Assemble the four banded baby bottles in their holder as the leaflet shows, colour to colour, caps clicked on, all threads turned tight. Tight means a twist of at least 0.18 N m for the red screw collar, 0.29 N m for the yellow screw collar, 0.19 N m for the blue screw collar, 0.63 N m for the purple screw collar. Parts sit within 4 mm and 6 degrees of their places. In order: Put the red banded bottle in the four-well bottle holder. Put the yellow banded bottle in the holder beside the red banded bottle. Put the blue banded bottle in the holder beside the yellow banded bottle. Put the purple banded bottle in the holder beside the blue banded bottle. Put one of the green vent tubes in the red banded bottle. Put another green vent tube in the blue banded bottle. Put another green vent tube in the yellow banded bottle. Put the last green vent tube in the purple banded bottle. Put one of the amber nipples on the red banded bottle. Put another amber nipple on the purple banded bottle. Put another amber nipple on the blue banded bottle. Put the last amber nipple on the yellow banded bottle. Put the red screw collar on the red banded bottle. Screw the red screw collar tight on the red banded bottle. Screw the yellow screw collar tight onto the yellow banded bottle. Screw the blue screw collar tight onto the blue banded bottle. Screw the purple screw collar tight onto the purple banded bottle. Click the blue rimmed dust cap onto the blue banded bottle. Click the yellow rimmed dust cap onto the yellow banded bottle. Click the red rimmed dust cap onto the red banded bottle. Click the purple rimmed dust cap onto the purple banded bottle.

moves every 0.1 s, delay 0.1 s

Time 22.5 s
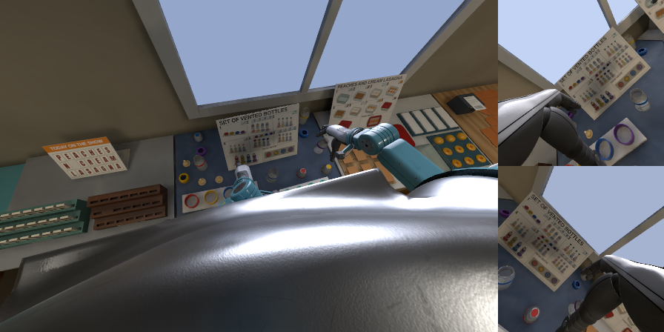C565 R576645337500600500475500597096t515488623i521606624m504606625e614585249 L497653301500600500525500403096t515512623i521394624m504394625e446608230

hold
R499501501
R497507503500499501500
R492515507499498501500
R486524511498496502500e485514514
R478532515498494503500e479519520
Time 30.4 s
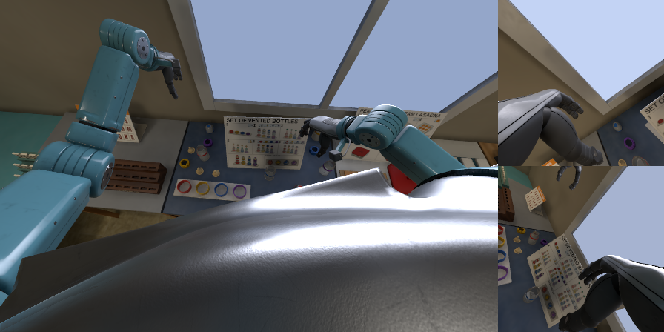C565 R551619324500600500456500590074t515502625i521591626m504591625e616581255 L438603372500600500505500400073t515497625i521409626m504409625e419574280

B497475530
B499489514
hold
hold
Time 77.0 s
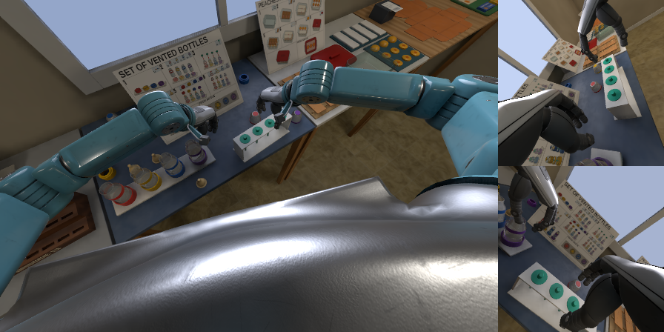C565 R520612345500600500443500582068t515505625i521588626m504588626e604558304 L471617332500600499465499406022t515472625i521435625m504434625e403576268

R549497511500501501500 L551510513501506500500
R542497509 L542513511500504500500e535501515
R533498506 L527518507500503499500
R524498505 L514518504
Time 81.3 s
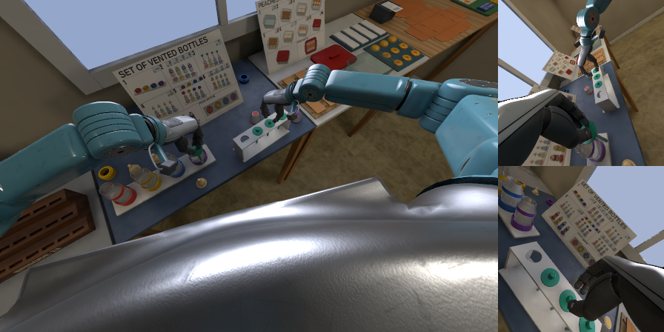C565 R521627358500600500425500566022t516528624i521565625m504565626e600561306 L459602307500600501456501410005t515463624i521443625m504441625e384569253

L443501476
L441500481t500491497i500505498m500504498
L440500486t500493498i500504499
L439500489i500504498
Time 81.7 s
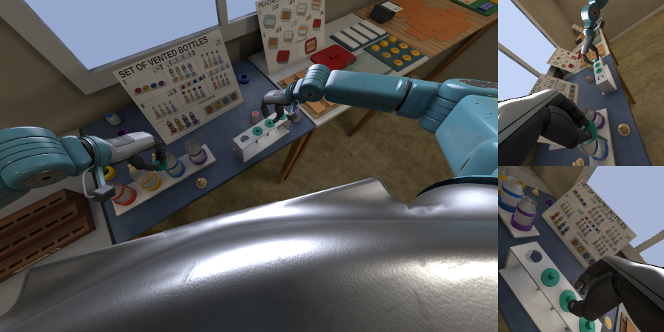C565 R521627358500600500425500566022t516528624i521565625m504565626e600561306 L436602297500600500455500410005t515463624i521443625m504441625e369555227

L439500489t500491497i500505498
L439500489t500490497
L440500490t500489496i499505498
L446500491m500505498
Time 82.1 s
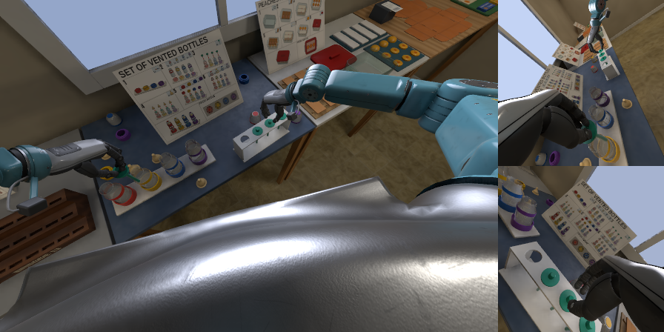C565 R521627358500600500425500566022t516528624i521565625m504565626e600561306 L410602292500600500456500410005t515463624i522444625m504441625e367537208

L454500492
L464500494i500506498
L473500495
L485500497t500492497i500505498m501504498
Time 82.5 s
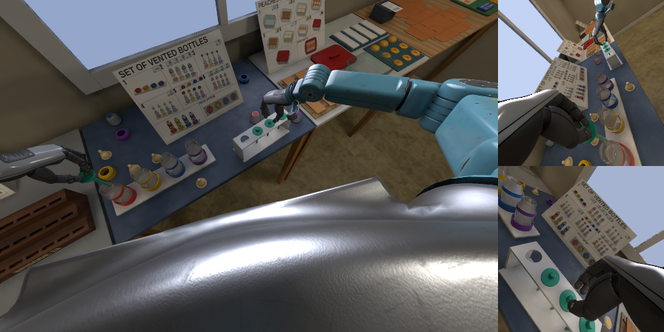C565 R521627358500600500425500566022t516528624i521565625m504565626e600561306 L390602289500600500456500410005t515462624i521443625m504441625e368530201

Lt500494498i499503499m501504499
hold
Lt500493498
hold
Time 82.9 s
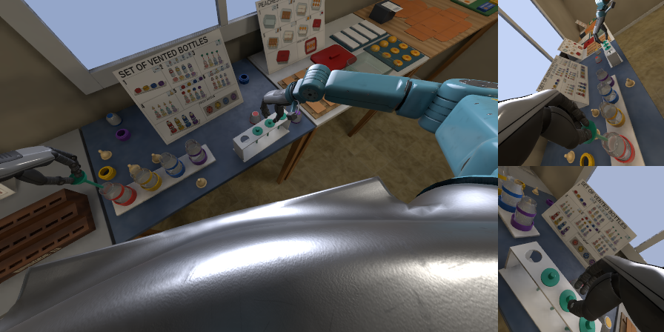C565 R521627358500600500425500566022t516528624i521565625m504565626e600561306 L386602288500600500456500410006t515463624i521443625m504441625e368529201

hold
R500508500 L500513501
R500515500 L500526501
R500517500 L500534501
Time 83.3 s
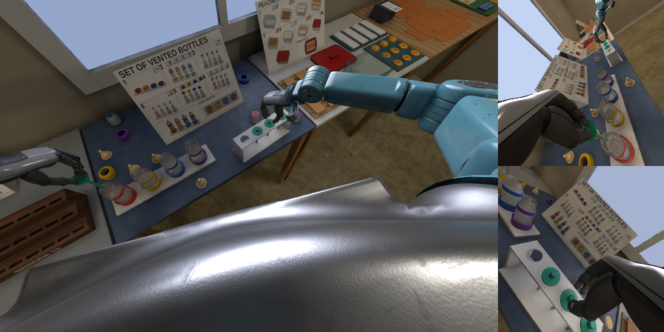C565 R521629358500600500425500566022t516528624i521565625m504565626e599561306 L386605288500600500456500410006t515463624i521443625m504441626e368530201

R499513500 L500535500
R500507500 L500534500
L500532500
L499526500
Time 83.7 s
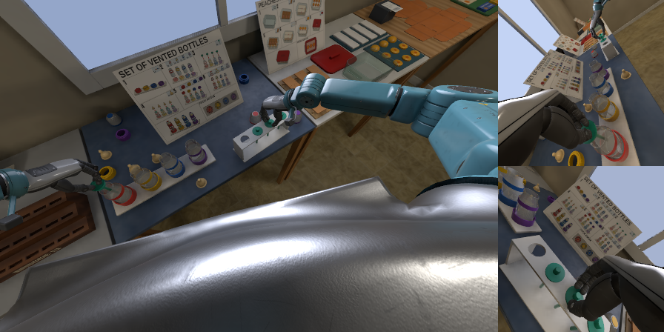C565 R521633358500600500425500566022t516528624i521565625m504565625e598564306 L386620288500600500456500410006t515463624i521443625m504441626e367536205

Rm500501500 L500518500
L500509500
R500501500
R500501500t499500501
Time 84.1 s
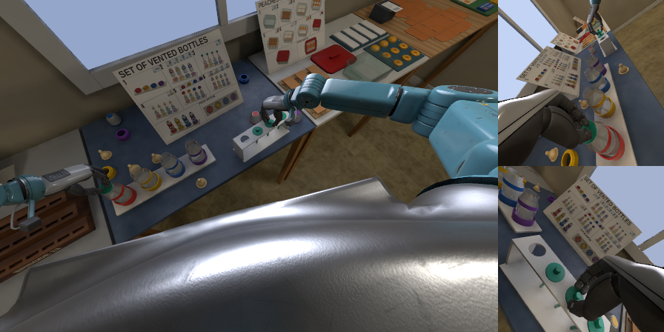C565 R521633358500600500425500566022t516528624i521565625m504565625e598564305 L386626288500600500456500410006t515463624i521443625m504441626e367540208

hold
Rt500501500i500499500m500498500 Lt500495498i500503499m500503498
Rt500506500i500497500m500495500 Lt500498500i500501500m500501500
Lt500501500i500499500m500499500
Rt500505500i500496500m500495500 Lt500501500i500498500m500499500
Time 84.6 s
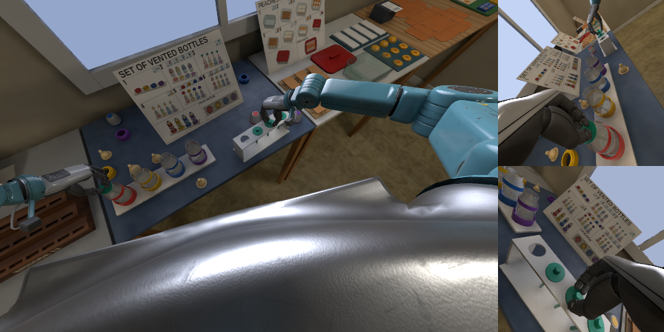C565 R521633358500600500425500566019t515530624i521565625m504563625e598564305 L386626288500600500456500410006t515464624i521443625m504441625e367540208

Rt500505500i500496500m500495500 Lt500502500i500498500m500498500
Rt500505500m500499500 Lt500502500i500497500m500497500
R500501500t500505500i500496501m500501500 Lt500506500i500494500m500494500
Rt500500499i500496501
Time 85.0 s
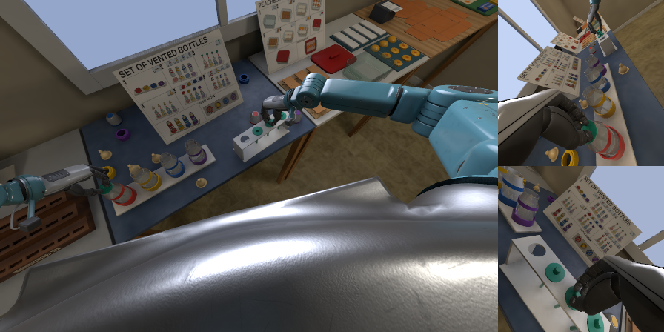C565 R521633358500600500425500566009t515535625i521560625m504559626e598564306 L386626288500600500456500410011t515466624i521441625m504439626e367540208

Ri500495500 Lm500497500
Rt500504499i500497499m500498499 Lt500502500
Rt501511498i500496498m500497499 Li500499500
Rt501515496i499495497m500495498
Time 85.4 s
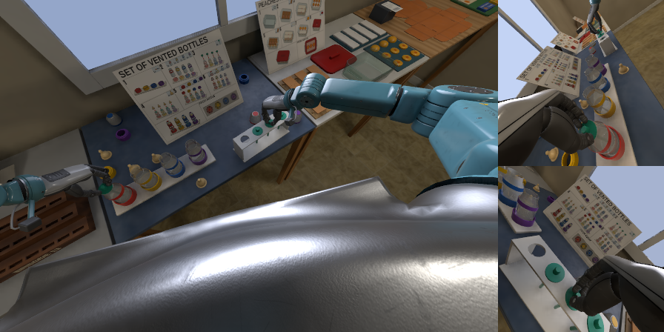C565 R521633358500600500425500566008t515535624i521556626m504560625e598564305 L386626288500600500456500410021t515471624i521436625m504434626e367540208

R500498500i499494497 L501498501
R500485500 L503487505500497500500
R500469501i500493498 L507476511500494500500
R500453501500499500500m501494498 L511476517500492500500
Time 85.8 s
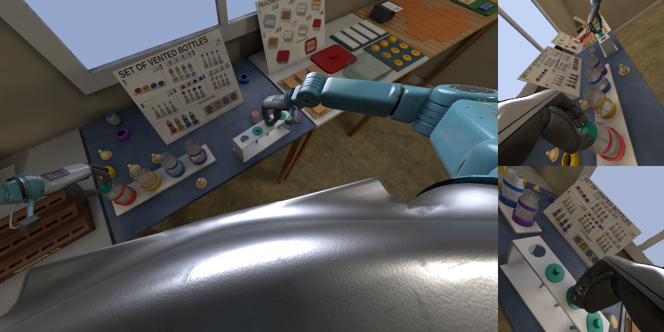C565 R521631357500600500425500566004t516539624i521556625m503560625e599563305 L386624289500600500457500410022t515471624i521435625m504434626e367539207

R499446499500498500500e509475504 L515482523500490500500
R493450494500498500500 L517486527500489500500
R485461487500498500500 L517487528500489500500
R472475476499497500500 L519488531500488500500e501518525
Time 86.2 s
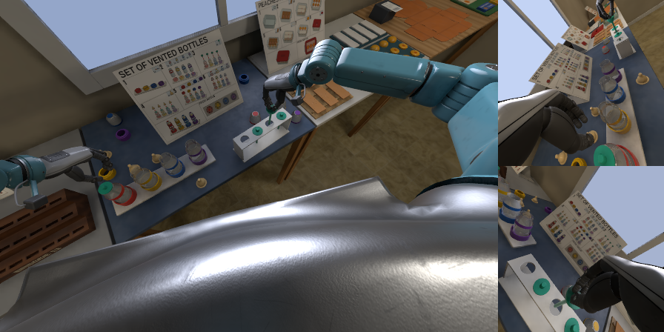C565 R520610357500600501424500565004t516539624i522555625m504560626e602554307 L392616298500600500470500405022t515471624i521435625m504434626e367542211

R461486467499496500500 L521489533500487500500e502519529
R456495461500496500500 L518490530501488500500
R455498460500496500500 L514492522501492500500
R455499460500496500500 L508496511500496500500
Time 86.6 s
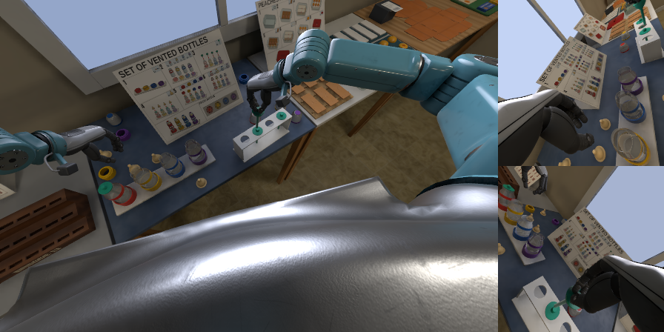C565 R505603344500600500421500561004t516539624i522555625m504560626e595555311 L400611311500600500487500401022t515471624i521435625m504434626e368549221

R454499461500496500500e462509514
R452499465500496500500
R450499469500495500500
R447500475500495501500 L500500500
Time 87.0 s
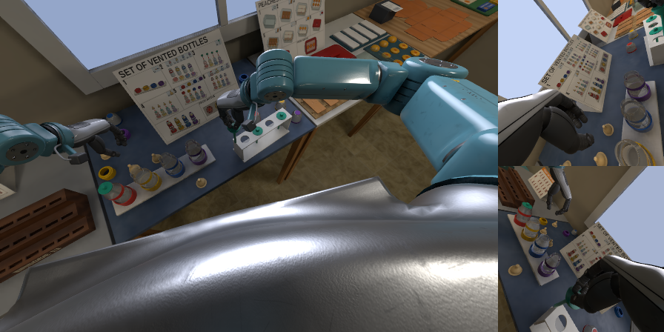C565 R486602328500600500417500556004t516539624i522555625m504560626e579559317 L402610314500600500490500400022t515471624i521435625m504434626e368551225

R444500480500496501500
R442500486500496500500e442500502
R441499491500496500500
R441499494500496501500
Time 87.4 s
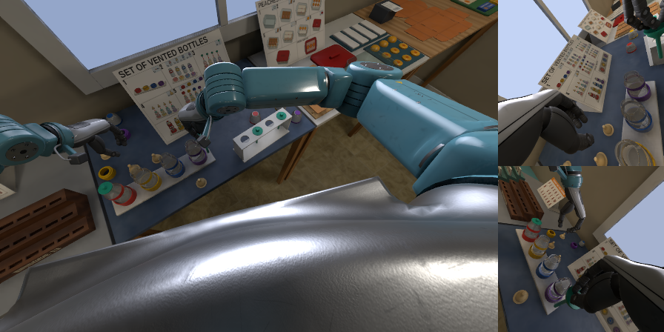C565 R462602319500600500414500551004t516539624i522555625m504560626e555562319 L402610314500600500490500400022t515471624i521435625m504434626e368551225

R443500495500497501500
R449500496500497501500t501510496i499495498m500493496e452490489
R456500497501497501500e460482491
R466499498e468484492
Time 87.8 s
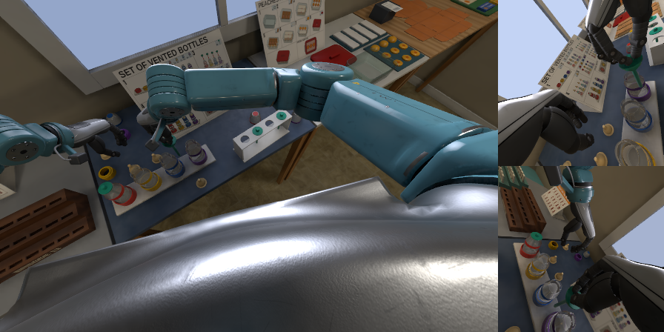C565 R439602316500600500411501547003t516539624i522555625m504560625e533559315 L402610314500600500490500400022t515471624i521435625m504434626e368551225

R475499499500499501500
R486500500
hold
hold
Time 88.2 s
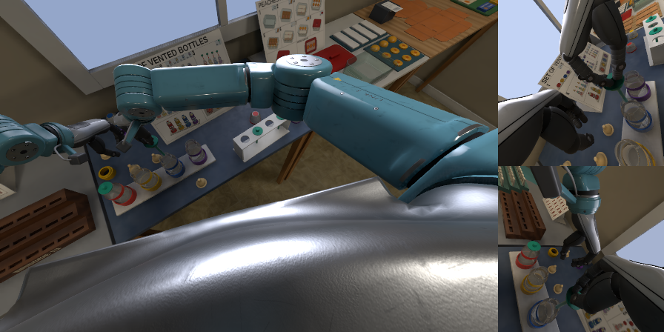C565 R427602316500600500411500545003t516539624i521555625m503559624e522555312 L402610314500600500490500400022t515471624i521435625m504434626e368551225

hold
hold
R500513500
R501525500
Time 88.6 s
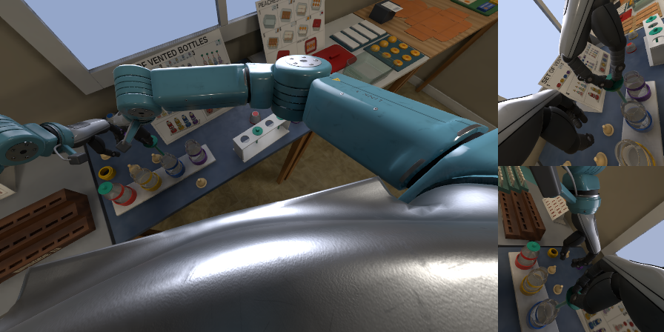C565 R427602316500600500411500545003t516539624i521555625m503559624e522555312 L402610314500600500490500400022t515471624i521435625m504434626e368551225

R501533499t499511497i499496498m501495498
R501535499
R500535500
R500532501
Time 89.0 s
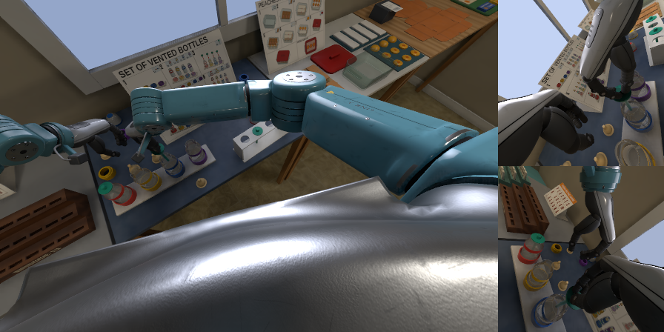C565 R427615315500600500411500545004t515539624i521555625m504559625e522562309 L402610314500600500490500400022t515471624i521435625m504434626e368551225

R500525500
R500518500
R500510500
hold
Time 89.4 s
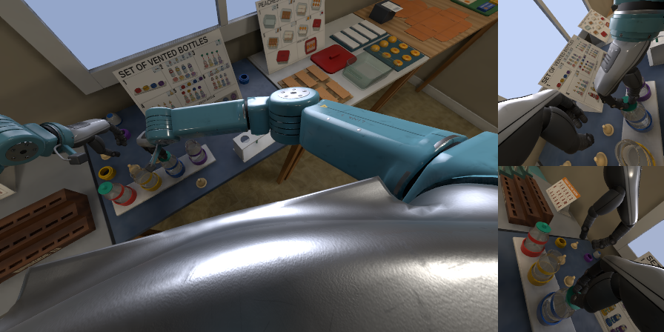C565 R427626315500600500411500545004t515539624i521556625m504560625e522567306 L402610314500600500490500400022t515471624i521435625m504434626e368551225

hold
Rt500508497i500496499m501495498
R501499500t500503499i500499499m500498499
Rt500499500i500501500m500501500
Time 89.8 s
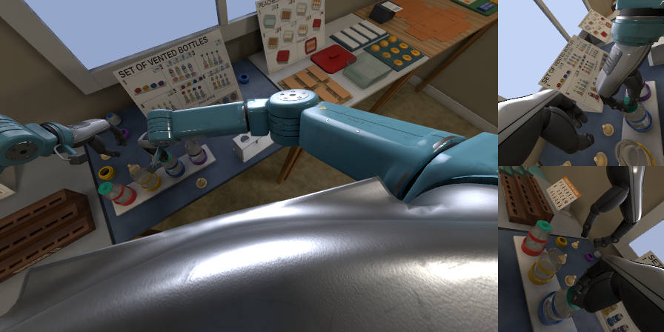C565 R427627315500600500411500545004t515539624i521556625m504560625e522567306 L402610314500600500490500400022t515471624i521435625m504434626e368551225

R501499501t500499500m500501500
R500499501t500498500i500502500m500502500
R501498501t500498500i500503500m500502500
R502496500t500493500i500507500m500506500
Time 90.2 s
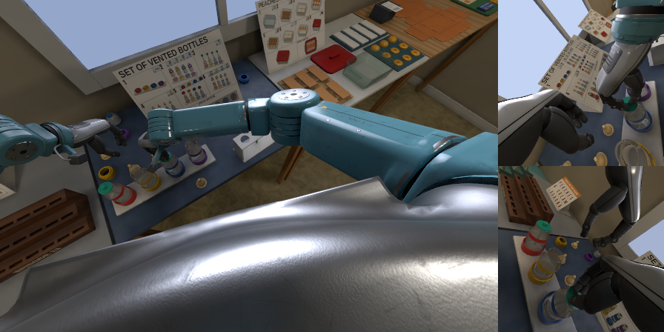C565 R428626316500600500411500545009t515537624i521558625m504562625e522567306 L402610314500600500490500400022t515471624i521435625m504434626e368551225

R504493501t500492500i500507501
R507488502500501500500m500502500e506492508
R513483504500502500500m500499500
R531483509500504499500
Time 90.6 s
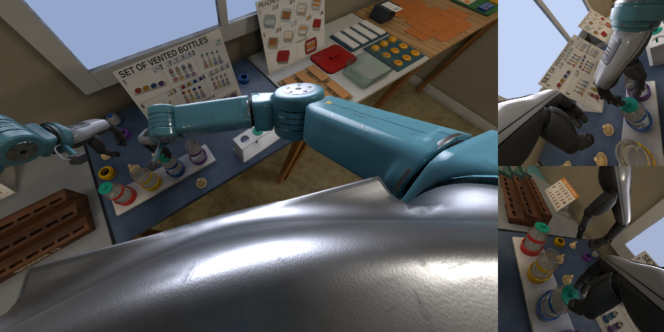C565 R430622316499600500411499546022t515529624i521565626m504567625e524566308 L402610314500600500490500400022t515471624i521435625m504434626e368552225

R549487515500506499500 L503500501
R559491518500507500500 L517501505500501500500
R561494518500507500500e558498515 L533503511500503500500
R561496518499507500500e558495511 L547505515500504500500
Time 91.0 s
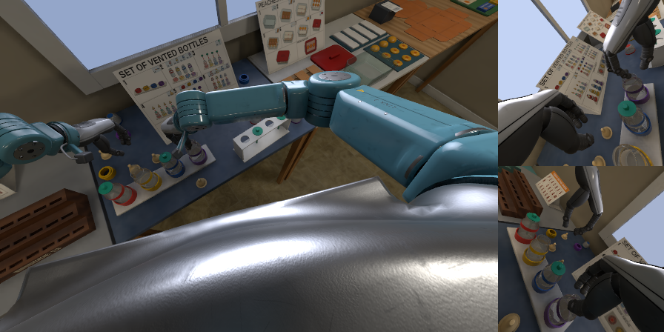C565 R450617323499600501415499553022t515529624i521565626m504566625e541565316 L407611315500600500489500401022t515471624i521435625m504434626e369553226

R561497518499508499500e557493506 L555505518500505500500
R561496518499508499500 L559505519500505500500
R561496518500508500500 L559505519500506501500
R560496518500508500500 L559505519500506501500
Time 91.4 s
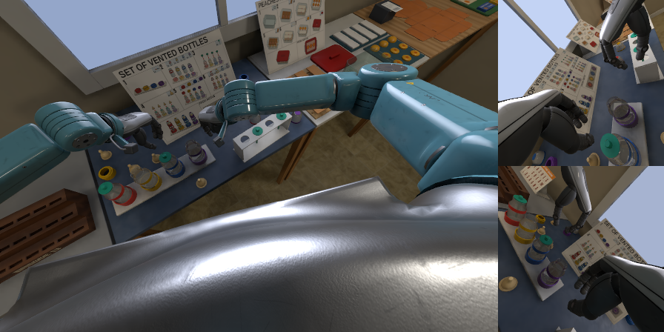C565 R476615330500600500422500562022t515529624i521565626m504566625e566562318 L430613323500600500482500402022t515471624i521435625m504434626e376563241

R560496518500508499500 L560506519500506500500
R560497518499507499500e552485485 L559506519500506500500e536514540
R560496518499507500500e550483482 L559505519501506500500e538510538
R560495518500508500500e548483478 L559505519501506500500
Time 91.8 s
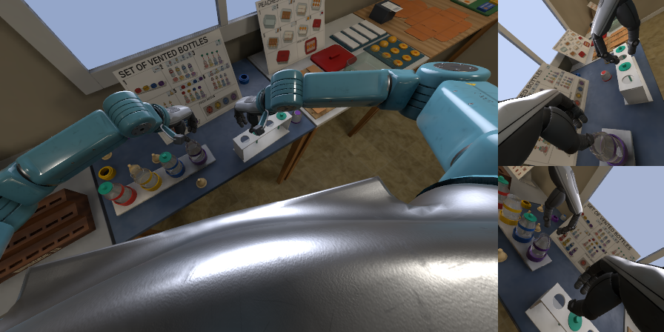C565 R502613338500600500429500571022t515529624i521565626m504566625e589558313 L455615331499600499473499404022t515471624i521435625m504434626e390571259

R560496518500508499500e544483475 L559505518500506499500
R560496518500507499500e540482473 L559505519500507499500
R558496517500507500500e536482472 L559505519501506500500
R553497515500506500500 L559506519501506500500
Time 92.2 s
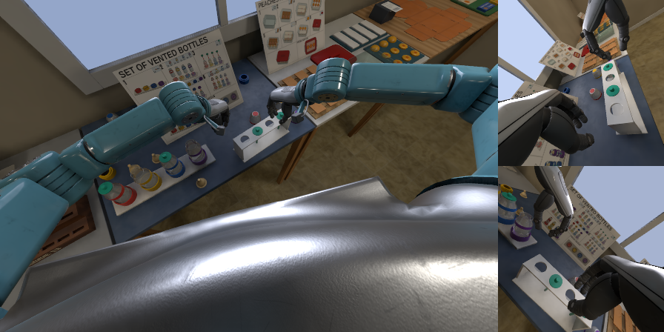C565 R527611345500600500437500578022t515529624i521565626m504566625e608551303 L480617339500600499464499407022t515471624i521435625m504434626e409574273

R546497514500505500500 L557507518501506500500
R536497512500504500500 L551510516500505500500
R526498508 L542513513500504499500e541493511
R514499504500501499500 L527517509e526491508
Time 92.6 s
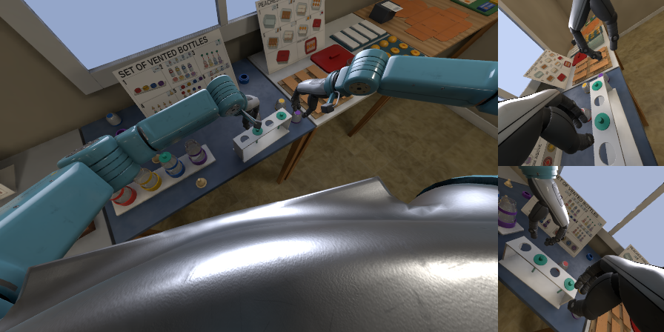C565 R545610351499600500443499582022t515529624i521565626m504566625e618545293 L503621346499600499457499410022t515471624i521435625m504434626e430574282

R505500502500501499500 L514519506501501499500e513493505
L504513502
R499500500 L500505501
hold
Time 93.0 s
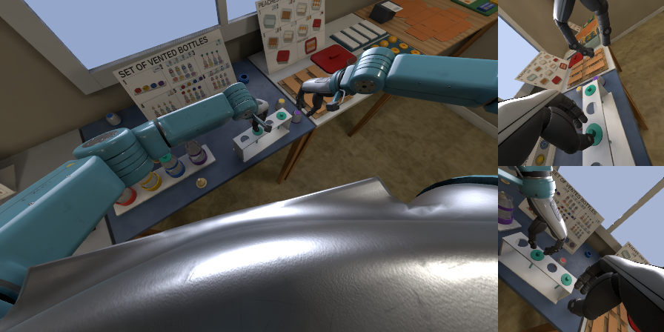C565 R548610351500600500444500583022t515529624i521565626m504566625e620544291 L509627348500600500456500410022t515471624i521435625m504434626e439571284

hold
L500507500e500498501
L500515500e501497502
L500516500e503499501
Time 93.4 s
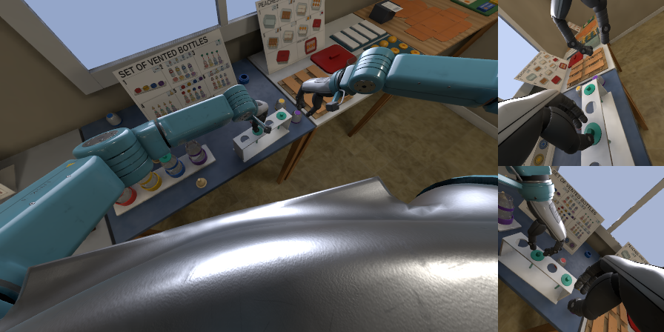C565 R547610351500600500444500583022t515529624i521565626m504566625e620544292 L509629348500600500456500410022t515471624i521435625m504434626e438571285

L500513500
hold
hold
L499502499
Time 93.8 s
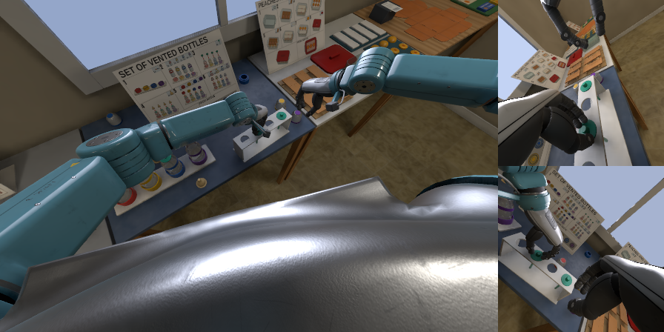C565 R547610351500600500444500583022t515529624i521565626m504566625e620544292 L509633348500600500456500410022t515471624i521435625m504435625e440571285

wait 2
Lt500497500i500501500m500503500
L499501500t500495500i500504500m500505500
hold
Lt500501500i500504500m500505500
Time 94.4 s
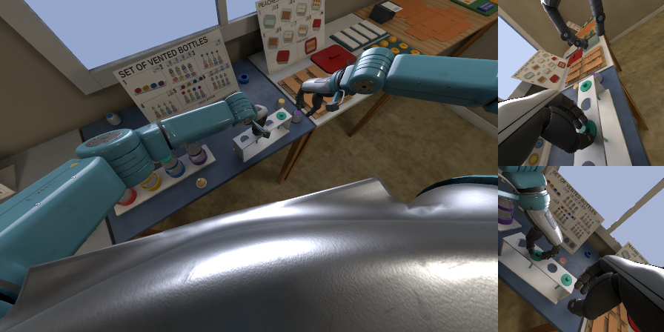C565 R547610351500600500444500583022t515529624i521565626m504566625e620544292 L509633348501600500456500410018t515469624i521436625m504437625e439571284

L500501500i500504500m500505500
Li500504500m500505500
Li500504500m500499500
Li500504500m500499500
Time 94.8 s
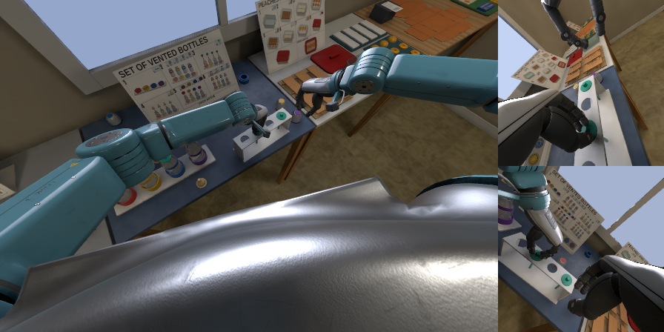C565 R547610351500600500444500583022t515529624i521565626m504566625e620544292 L509633348500600500456500410012t515469624i521441625m504443625e439571284

Lt500499500i500501500m500501500
Lt501494499i500503499m500504499
Lt501489497i500506497m500505498
Lt501489497
Li499507497m500505498
